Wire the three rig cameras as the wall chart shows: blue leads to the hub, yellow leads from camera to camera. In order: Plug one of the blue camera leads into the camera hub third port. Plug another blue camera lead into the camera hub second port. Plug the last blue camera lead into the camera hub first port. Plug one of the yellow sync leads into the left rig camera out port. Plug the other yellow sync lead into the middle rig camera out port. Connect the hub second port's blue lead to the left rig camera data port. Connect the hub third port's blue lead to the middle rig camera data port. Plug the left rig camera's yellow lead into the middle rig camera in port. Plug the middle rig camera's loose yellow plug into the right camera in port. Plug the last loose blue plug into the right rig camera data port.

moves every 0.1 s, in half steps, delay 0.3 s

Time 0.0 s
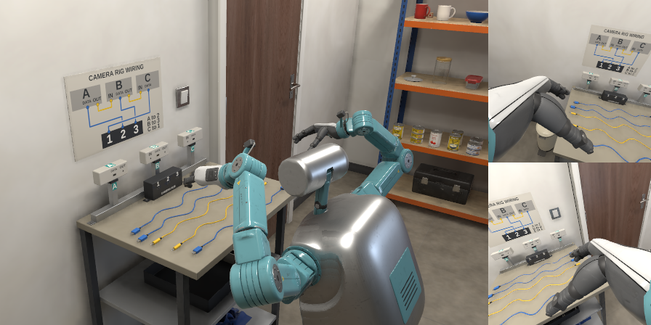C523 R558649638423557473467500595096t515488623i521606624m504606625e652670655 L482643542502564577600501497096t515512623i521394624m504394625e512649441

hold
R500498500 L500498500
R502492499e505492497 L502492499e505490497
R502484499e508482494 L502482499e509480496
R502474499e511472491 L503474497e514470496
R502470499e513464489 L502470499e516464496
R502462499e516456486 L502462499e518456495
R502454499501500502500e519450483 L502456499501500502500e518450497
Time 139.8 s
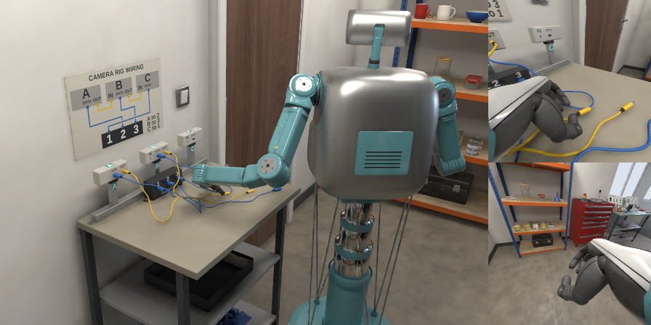C523 R699665745481582554595501532010t518530607i517565608m507544574e701670655 L482710662550580533550504414011t517472606i517434608m506457574e529656593

L500500500500502500500
hold
L500500500500500500500
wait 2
L501508504500496500500
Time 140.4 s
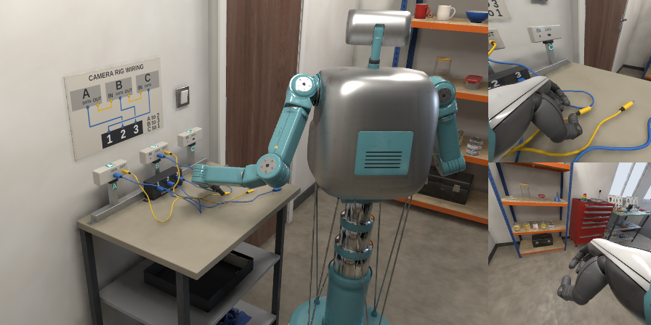C523 R699665745481582554595501532010t518530607i517565608m507544574e701670655 L482710662550580532550504413011t517472606i517434608m506457574e529656594

L502520507500492500500
L504532509500492500500
L504538507500492500500
L503530505
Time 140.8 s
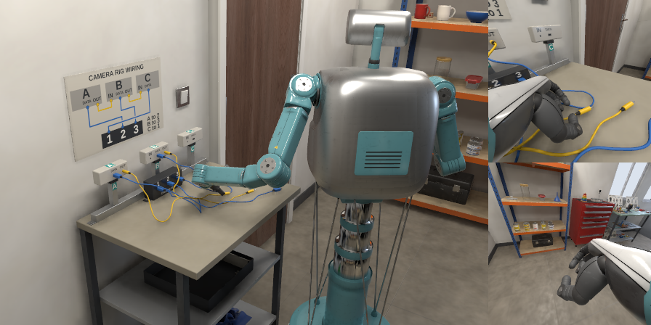C523 R699665745481582554595501532010t518530607i517565608m507544574e701670655 L482711662550580533551504414011t517472606i517434608m506457574e530656594

L503518503
L510508507
L517502513
L520502516
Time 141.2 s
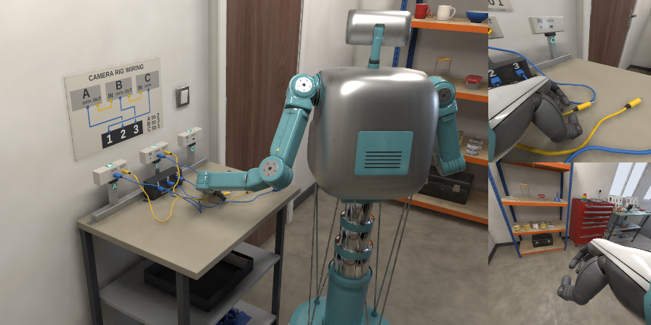C523 R699665745481582554595501532010t518530607i517565608m507544574e701670655 L483717664548580536556504417011t517472606i517434608m506457574e532659596

L520502516
L516502511
L510502507
L503504503
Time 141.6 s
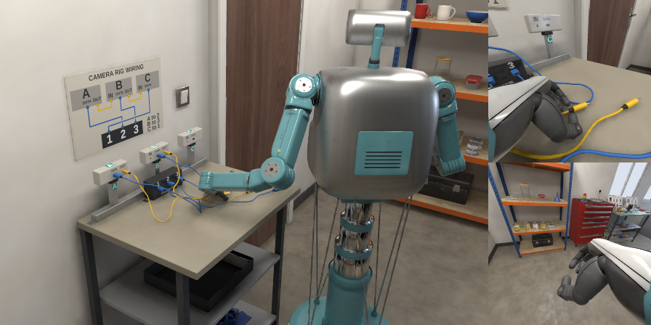C523 R699665745481582554595501532010t518530607i517565608m507544574e701670655 L485718666548580536555504417011t518472606i517434608m506457574e533660596

L500506500
L501506498
hold
Lt498501501
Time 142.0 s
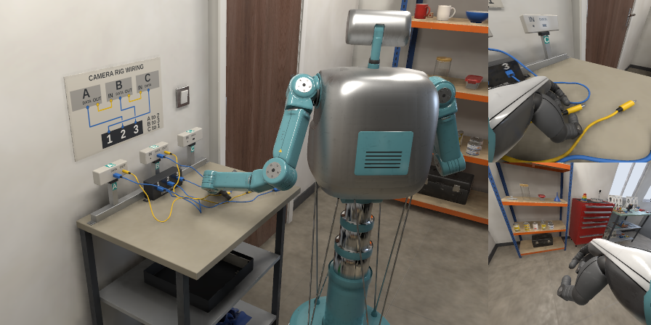C523 R699665745481582554595501532010t518530607i517565608m507544574e701670655 L487718668548580536555504417011t518471606i517434608m506457574e535660596

Li500501500
Lt498501502
Lt499496501i501505500
hold
Lt499496500i500505500
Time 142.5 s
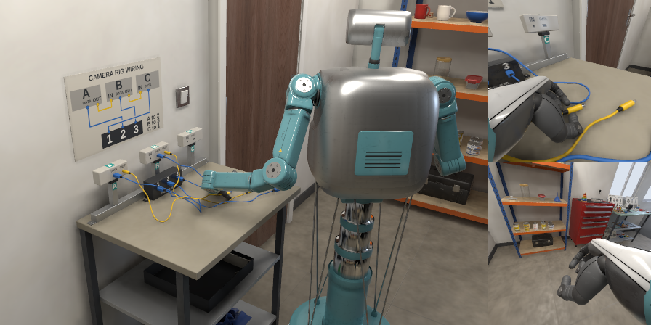C523 R699665745481582554595501532010t518530607i517565608m507544574e701670655 L487718668548580536555504417011t518471606i517434608m506457574e535660596

Li500505500
Li501505500
Lt499503500i501506499
Li501506499
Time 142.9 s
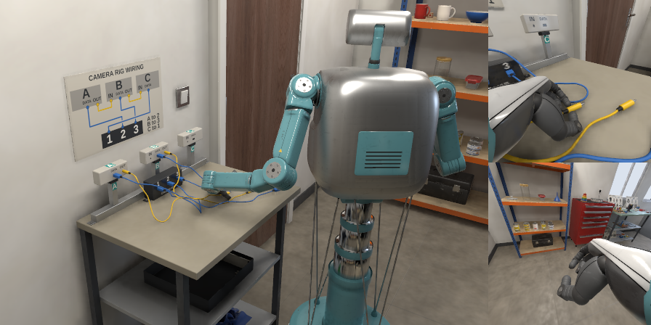C523 R699665745481582554595501532010t518530607i517565608m507544574e701670655 L487718667548580536555504417005t519468606i518438608m506457574e535660596

Li500506499
hold
Lt499499500i500503498
Lt500492498i502507496m500499498
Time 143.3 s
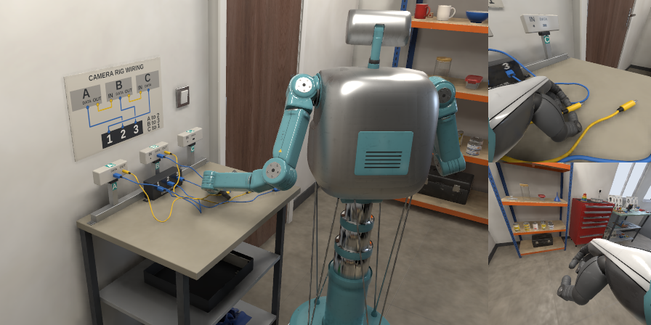C523 R699665745481582554595501532010t518530607i517565608m507544574e701670655 L487718668548580536556504417004t519469606i519443608m506457574e535660597

Lt500487495i502512493m501500497
Lt501486494i503513492m501500497
Lt500487494i500513492m500500497
Lt500487494m500500497
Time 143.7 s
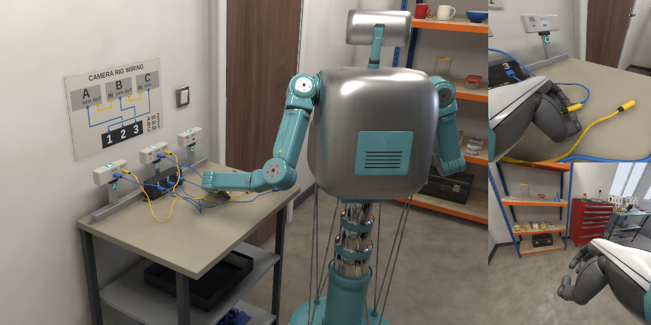C523 R699665745481582554595501532010t518530607i517565608m507544574e701670655 L487718668548580536556504417001t519467605i520445607m506456573e535660597

Lt500487494i502513493m500500497
Lm500500497
hold
Lt500487494i502512493m500500497
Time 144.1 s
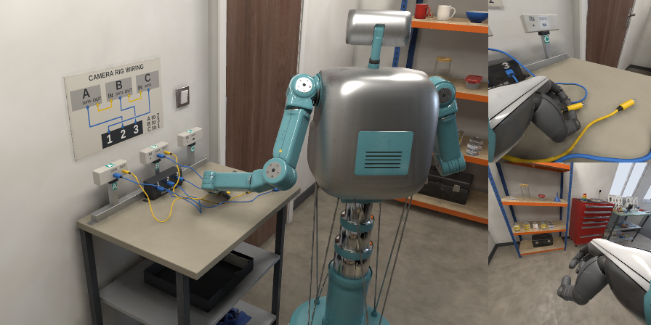C523 R699665745481582554595501532010t518530607i517565608m507544574e701670655 L488719667548580536555504417000t519465605i520447607m506455570e535660596

Lt501488494i502511494m500500497
Lm500500497
Lt501487493m500500497
L498496499t501486493i502512492
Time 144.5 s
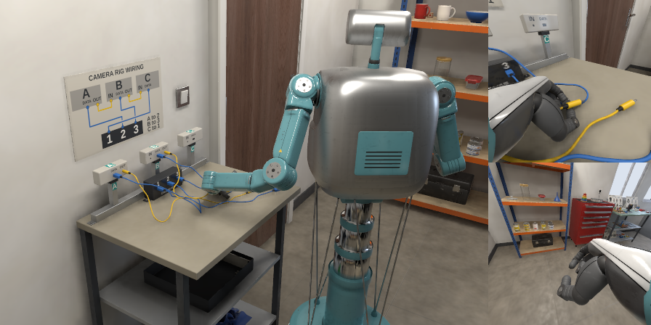C523 R699665745481582554595501532010t518530607i517565608m507544574e701670655 L488719668548580536555504417000t518462605i520451606m506455567e535660597

L489478501
L489474503m500500499
L493484502t501487493i502511492
Lt500492496i501508495
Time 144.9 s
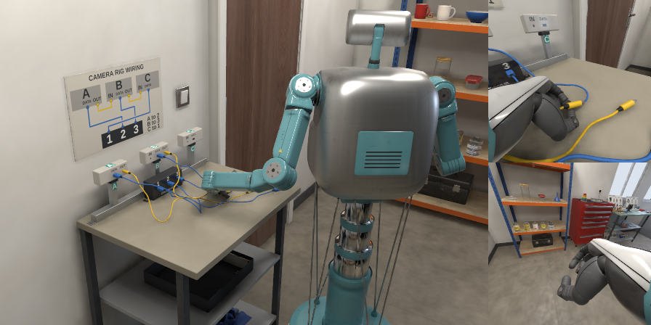C523 R699665745481582554595501532010t518530607i517565608m507544574e701670655 L487718668548580536555504417000t518461606i520452607m506455563e535660596

Lt500493497i501506496
hold
L501500498
L503502497500498500500
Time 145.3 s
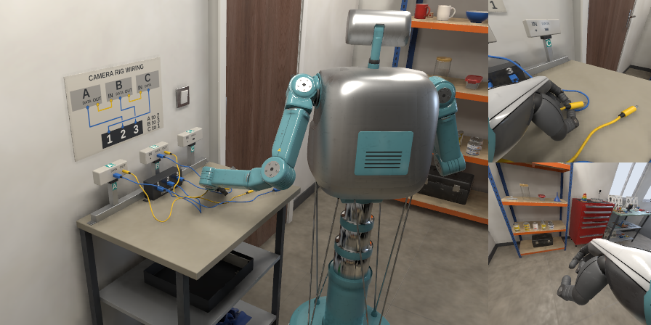C523 R699665745481582554595501532010t518530607i517565608m507544574e701670655 L486715668548580536555504417000t518461606i520451607m506455563e533659596

L507504491500496500500
L508504488500494500500
L508506488500494500500
L507512490500494500500
